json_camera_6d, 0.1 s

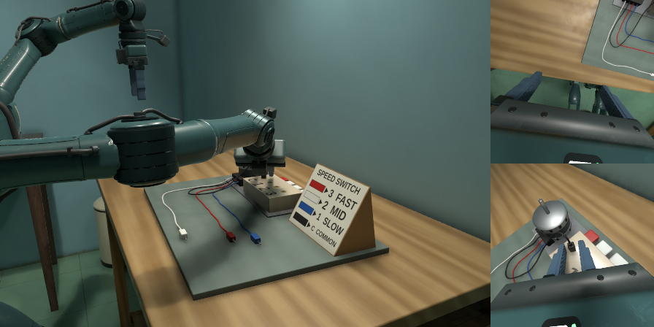R 46 18 974, 12 42 90, 99 2 -14, 24. L -282 -185 1054, 3 96 27, 38 24 -90, 110. Base. Camera 354, -3 -96 -27
{"right": {"position": [0.046, 0.018, 0.974], "rotation": [0.075, -0.906, 0.416, 0.990, 0.016, -0.144], "gripper": 0.024}, "left": {"position": [-0.282, -0.185, 1.054], "rotation": [0.926, -0.124, 0.356, 0.376, 0.240, -0.895], "gripper": 0.110}, "base": [0.000, 0.000, 0.000]}

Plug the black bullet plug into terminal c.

{"right": {"position": [0.045, 0.018, 0.973], "rotation": [0.075, -0.906, 0.417, 0.990, 0.016, -0.143], "gripper": 0.026}, "left": {"position": [-0.282, -0.185, 1.054], "rotation": [0.926, -0.124, 0.356, 0.376, 0.239, -0.895], "gripper": 0.110}, "base": [0.000, 0.000, 0.000]}
